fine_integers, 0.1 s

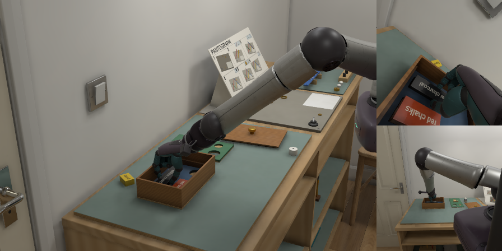R 672 207 47, 17 -5 -98, 96 -21 18, 15, tips 15 26 124, 15 67 125, 7 45 63, -10 42 56, -22 42 51. Base. Camera 266 1434 768, 24 -88 -40, -97 -26 -2
67216,20659,4651,23356,18716,1587,1458,1525,2628,12433,1533,6667,12516,665,4504,6253,-1044,4237,5588,-2206,4209,5099,0,0,0

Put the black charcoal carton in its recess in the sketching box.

67220,20650,4602,23364,18714,1599,1216,1525,2675,12434,1535,6621,12518,667,4506,6244,-1064,4261,5556,-2146,4125,5117,-4,-4,0
